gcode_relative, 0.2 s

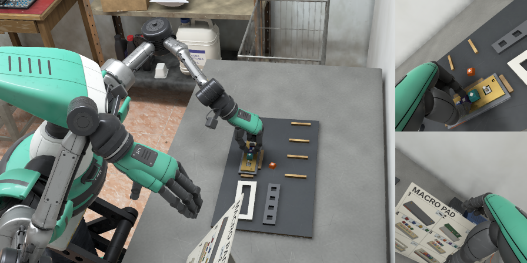R 467 -279 388, 0 0 -100, 100 0 0, 96, tips 15 -12 123, 21 106 124, 4 106 125, -13 107 122, -28 104 102. L 527 230 45, 1 0 -100, -100 -5 -1, 2, tips 15 -34 124, 16 -58 125, 7 -45 63, -10 -43 56, -22 -42 51. Base. Camera 743 -859 1077, -25 72 -65, 97 24 -10

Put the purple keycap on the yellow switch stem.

T2 G91 G1 X-0.2 Y0.4 Z-3.7 A0.0 B0.0 C0.0 S0.0
